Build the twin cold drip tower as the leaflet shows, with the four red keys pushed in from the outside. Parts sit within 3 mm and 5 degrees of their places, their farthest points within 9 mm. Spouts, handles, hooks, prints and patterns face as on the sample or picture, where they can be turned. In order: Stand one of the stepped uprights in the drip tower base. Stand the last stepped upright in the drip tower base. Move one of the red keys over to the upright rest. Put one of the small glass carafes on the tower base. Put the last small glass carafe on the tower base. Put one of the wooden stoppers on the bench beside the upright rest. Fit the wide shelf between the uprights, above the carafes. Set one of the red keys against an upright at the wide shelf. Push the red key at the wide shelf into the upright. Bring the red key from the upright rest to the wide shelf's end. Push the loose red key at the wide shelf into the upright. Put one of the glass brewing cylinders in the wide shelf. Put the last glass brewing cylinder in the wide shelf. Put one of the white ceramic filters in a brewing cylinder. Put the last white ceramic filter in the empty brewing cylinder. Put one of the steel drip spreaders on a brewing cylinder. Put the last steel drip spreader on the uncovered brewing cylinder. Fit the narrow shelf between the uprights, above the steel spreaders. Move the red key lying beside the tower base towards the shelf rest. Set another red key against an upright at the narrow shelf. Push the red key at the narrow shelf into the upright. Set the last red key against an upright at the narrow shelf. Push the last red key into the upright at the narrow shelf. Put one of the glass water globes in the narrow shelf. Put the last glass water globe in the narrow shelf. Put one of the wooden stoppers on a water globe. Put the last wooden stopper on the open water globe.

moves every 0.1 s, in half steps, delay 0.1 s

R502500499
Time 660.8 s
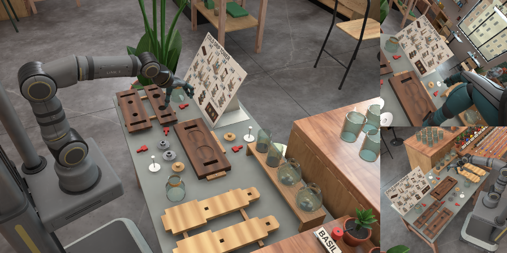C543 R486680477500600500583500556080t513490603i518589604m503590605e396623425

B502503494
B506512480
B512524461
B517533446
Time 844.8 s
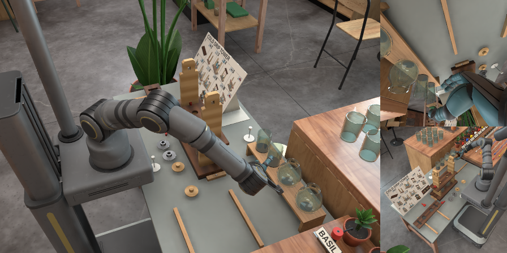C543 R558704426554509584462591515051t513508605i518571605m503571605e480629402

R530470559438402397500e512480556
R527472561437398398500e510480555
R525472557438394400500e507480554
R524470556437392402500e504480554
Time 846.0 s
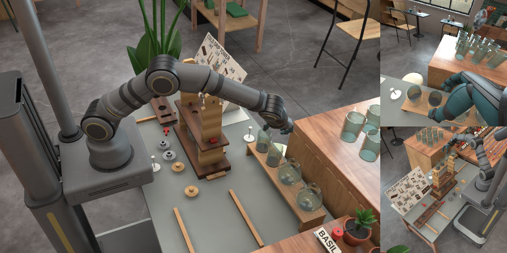C543 R569692449476589538597519516051t513508605i518571605m503571605e481620425

R522470524461444458500e494490525
R518472519468454466500e493492520
R514478515476464475500
R511484510483476482500
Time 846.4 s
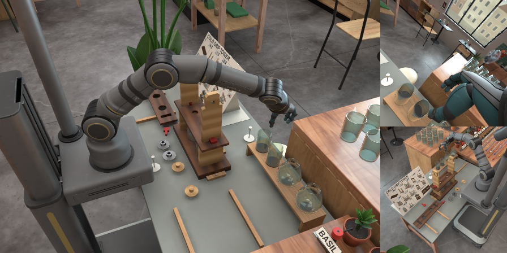C543 R573687452493599508588503548051t513508605i518571605m503571605e480619430

R506492506489486490500
hold
R500498500
hold
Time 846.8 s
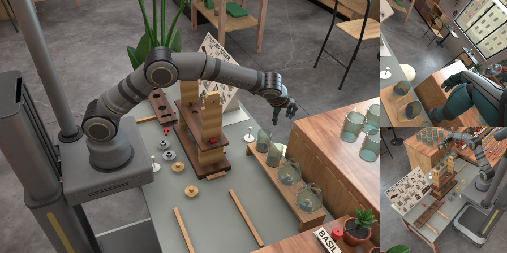C543 R575685454500600500581500558051t513508605i518571605m503571605e479618431

hold
hold
hold
R499500498
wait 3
R498508501t500497500i500503500m500503500
R498520501t500492500i500508500m500508500
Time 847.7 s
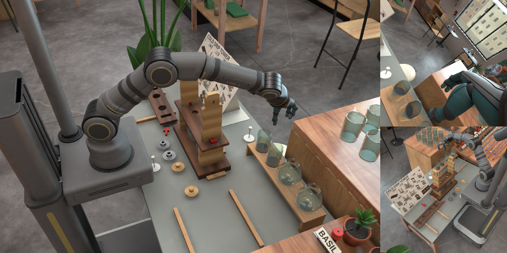C543 R574685453500600500582500558051t513508605i518571605m503571605e479618431

R498540501t500489500i500511500m500511500
R500560500503500501500
R502584499
R501600497
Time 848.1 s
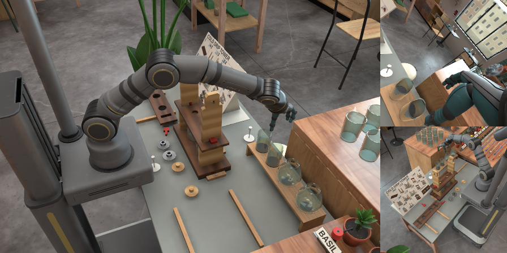C543 R574694454500600501582500558073t513497605i518582605m503582605e481621430

R499598498
R500584500
R500562500
R500542500
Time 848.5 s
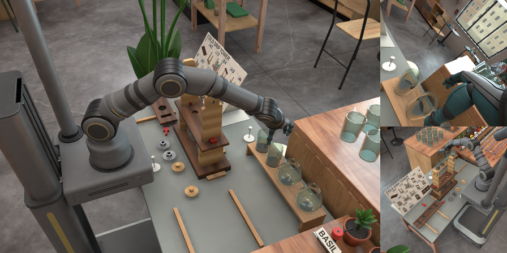C543 R574708453500600501581500558073t513496605i518582605m503582605e485625429

R500522500
hold
hold
hold
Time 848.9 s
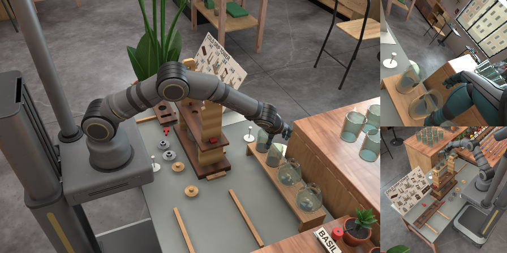C543 R574712454500600501582500558073t513496605i518582605m503582605e486628428

R499508498
R499518498497500499500
R499530498
R500534500
R500534500
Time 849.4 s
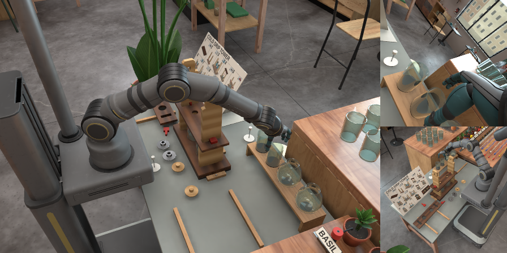C543 R574716453500600500582500558073t513496605i518582605m503582605e487629428

R500528500
R500516500
hold
hold
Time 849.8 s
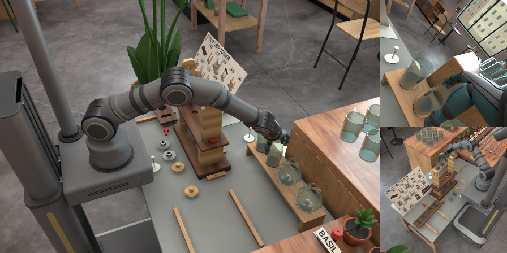C543 R574720453500600500582500558073t513496605i518582605m503582605e489632428

Rt500502500i500498500m500497500
Rt500508500i500492500m500492500
Rt500511500i500489500m500488500
Rt500511500i500489500m500488500
Rt500510500i500490500m500490500
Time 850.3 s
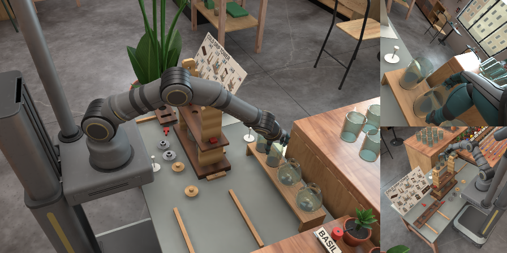C543 R574720453500600500582500558059t513503605i518575606m503575605e489632428

Rt500500499i500496500m500501500
Rt500504500i500499500m500499500
Rt501513499i500494499m500496499
Rt501522498i500488499m500493499
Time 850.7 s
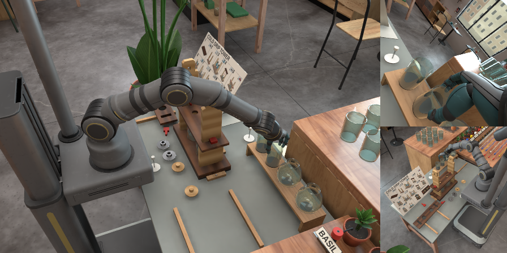C543 R574720453500600500582500558051t513506604i518570606m503571606e489632428

Rt501522497i499487498m500492498
Rt501523496i499485498m500490498
hold
hold
R502490499
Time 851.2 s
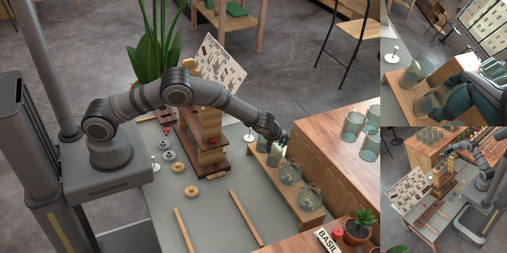C543 R574720453500600500582500558048t513508604i518569605m503570605e489632428

R500480500
R500464500500502500500
R498452501
R498432504500508500500
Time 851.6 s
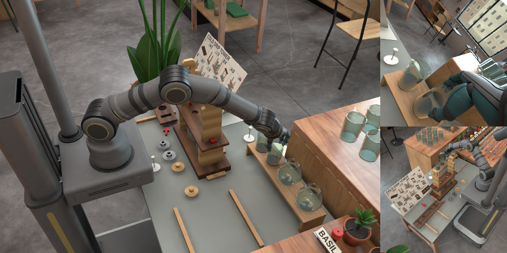C543 R574717454500600500582500557048t513508604i518569605m503570605e488630428

R494416510497514499500
R487398524493524497500
R476388538489532497500
R465384551487538494500
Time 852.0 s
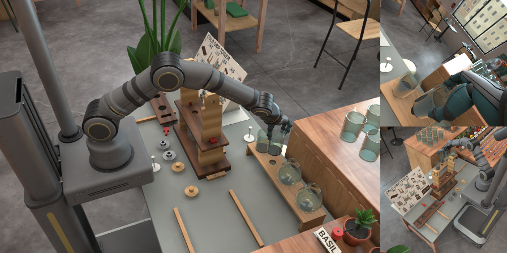C543 R572700457501600496588501547048t513508604i518569605m503570605e480619436

R459388560484540493500
R452394564484542493500
R446402565486542492500
R437408566488544491500e405478582
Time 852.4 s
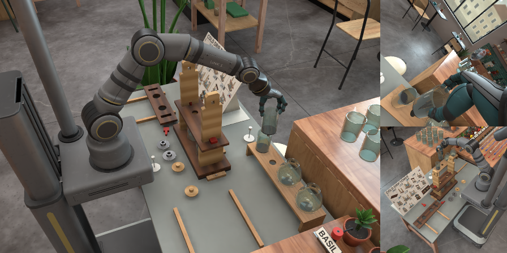C543 R566684466503599489596501528048t513508604i518569605m503570605e469612447

R428412566489544490500
R417420564494544490500t500523497
R408430560499544491500
R394446549504544495500
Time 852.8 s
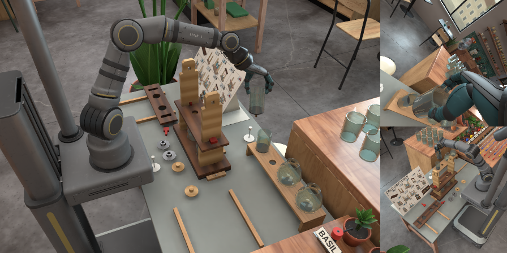C543 R551668478505599483600495500048t513508605i518569605m503570605e449608461

R385462541510544497500
R377486524513544499500
R374508508516542500500
R379534488516538504500e425476461
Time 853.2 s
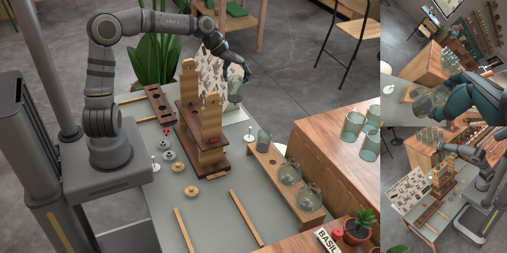C543 R531664484503599490596494474048t512508605i518569605m503570605e434603459

R388554476516532504500
R403572467512522504500
R423584465509514504500
R449582470
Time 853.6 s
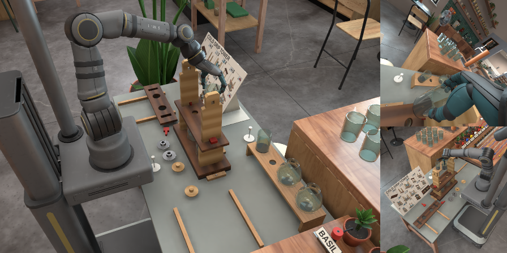C543 R513675480501600499591499459048t512508605i518569605m503570605e424601452

R472572480
R489554490
R498538497
R502522499
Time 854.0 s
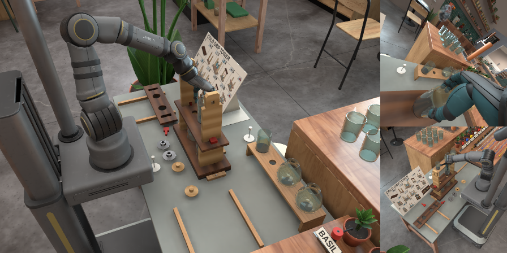C543 R510686477500600499591500458048t512508605i518569605m503570605e423602455

hold
hold
hold
hold
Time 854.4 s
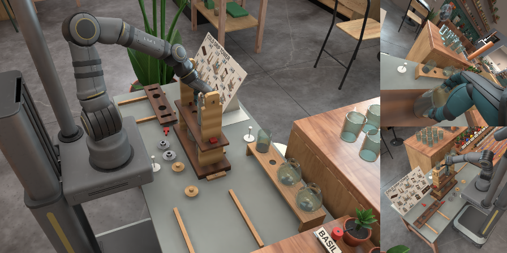C543 R510687477500600499591500458048t512508605i518569605m503570605e423602456

hold
R502498499
hold
R503496498
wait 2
R502500499
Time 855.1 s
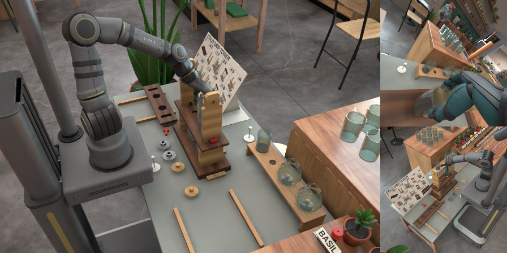C543 R510687477500600499591500458048t512508605i518569605m503570605e423602456

hold
R502502499501500502500
R503504501
R504508502
R503514501501500502500
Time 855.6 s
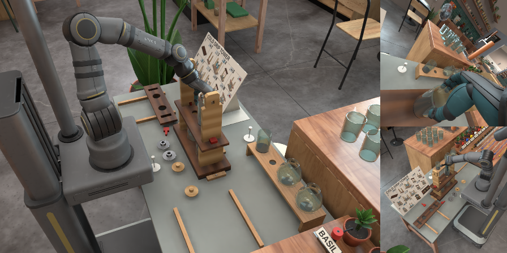C543 R510688478499600500591501458048t512508605i518569605m503570605e424602457

R503518498
R502524499
R502524499
R502522499
